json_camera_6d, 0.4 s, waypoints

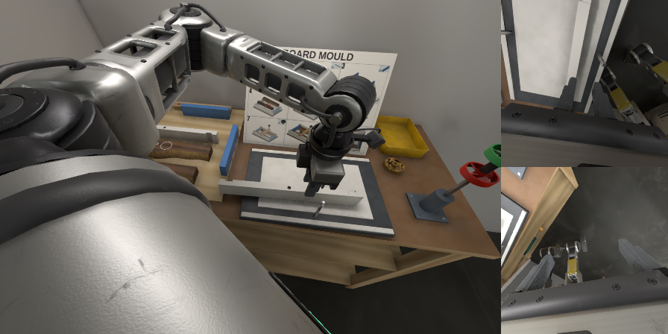R 433 173 152, 0 62 79, 70 56 -44, 110. L 134 41 431, 0 61 79, -11 78 -61, 28. Base. Head 45 52. Camera 488, 0 -62 -79
{"right": {"position": [0.433, 0.173, 0.152], "rotation": [0.712, -0.553, 0.434, 0.703, 0.560, -0.440], "gripper": 0.110}, "left": {"position": [0.134, 0.041, 0.431], "rotation": [0.994, 0.088, -0.068, -0.111, 0.785, -0.610], "gripper": 0.028}, "base": [0.000, 0.000, 0.000], "head": [0.791, 0.905]}

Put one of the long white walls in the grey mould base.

{"right": {"position": [0.433, 0.173, 0.152], "rotation": [0.712, -0.553, 0.434, 0.703, 0.559, -0.440], "gripper": 0.110}, "left": {"position": [0.101, 0.041, 0.480], "rotation": [0.995, 0.080, -0.064, -0.103, 0.784, -0.612], "gripper": 0.028}, "base": [0.000, 0.000, 0.000], "head": [0.790, 0.905]}
